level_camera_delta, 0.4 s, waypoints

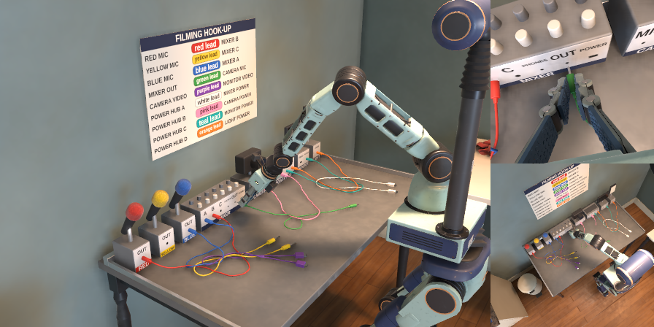R -24 841 1651, -48 79 37, 61 -1 80, 11. Base. Camera 899, -1 39 92, 100 3 0

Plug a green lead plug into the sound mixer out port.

R496501502495500496489 B500500500
